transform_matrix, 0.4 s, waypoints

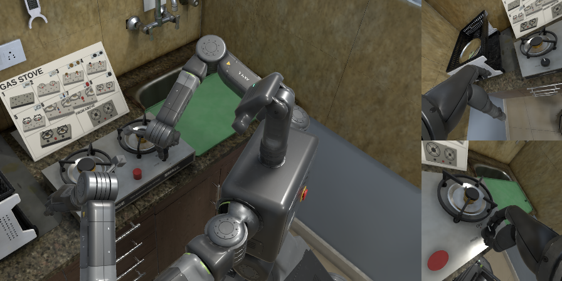R 401 -110 938, 0 0 -100, 32 -95 0, 27, tips 15 25 124, 24 66 126, 6 67 125, -10 43 56, -22 42 51. L 395 309 1111, 0 0 -100, -100 0 0, 96, tips 15 12 123, 21 -106 124, 4 -106 125, -13 -107 122, -28 -104 102. Base. Camera -129 724 2039, 27 -63 -72, -89 -45 6
right matrix: 0.948 0.317 0.000 0.401 0.317 -0.948 0.004 -0.110 0.002 -0.004 -1.000 0.938; gripper: 0.027; thumb: 0.015 0.025 0.124; index: 0.024 0.066 0.126; middle: 0.006 0.067 0.125; ring: -0.010 0.043 0.056; little: -0.022 0.042 0.051
left matrix: 0.000 -1.000 -0.002 0.395 -1.000 0.000 -0.002 0.309 0.002 0.002 -1.000 1.111; gripper: 0.096; thumb: 0.015 0.012 0.123; index: 0.021 -0.106 0.124; middle: 0.004 -0.106 0.125; ring: -0.013 -0.107 0.122; little: -0.028 -0.104 0.102
base: 0.000 0.000 0.000

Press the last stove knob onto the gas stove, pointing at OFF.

right matrix: 0.944 0.329 -0.001 0.400 0.329 -0.944 0.004 -0.112 0.000 -0.004 -1.000 0.938; gripper: 0.013; thumb: 0.019 0.061 0.110; index: 0.021 0.047 0.119; middle: 0.005 0.051 0.118; little: -0.022 0.041 0.051
left matrix: 0.001 -1.000 -0.001 0.395 -1.000 -0.001 -0.001 0.310 0.001 0.001 -1.000 1.111
base: 0.000 0.001 0.001
